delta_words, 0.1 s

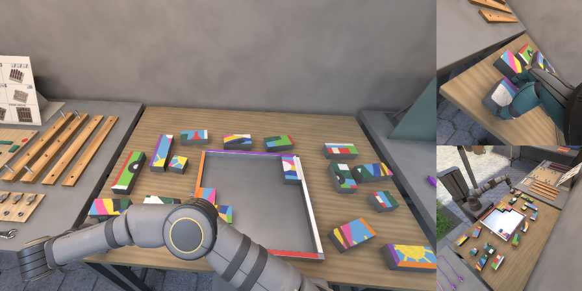R -350 636 241, 0 100 0, 8 0 100, 53, tips 13 7 105, 17 72 106, 3 72 105. Base. Camera 668, 0 71 70, 100 0 0

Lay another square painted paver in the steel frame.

R right 19 up 28 away 7 tipaway 0 close 15t501524496i500486499m501491499 B500500500
